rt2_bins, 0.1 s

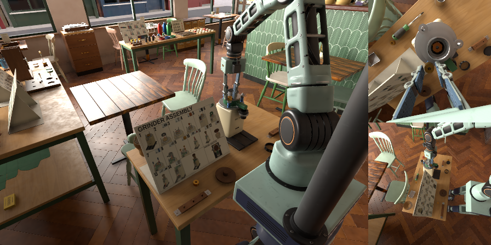R 485 -212 268, -1 0 -100, -40 -92 1, 32. Base. Camera -136 486 734, 68 -46 -57, -58 -82 -3

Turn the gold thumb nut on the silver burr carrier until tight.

0 128 128 128 128 128 99 229 128 128 128
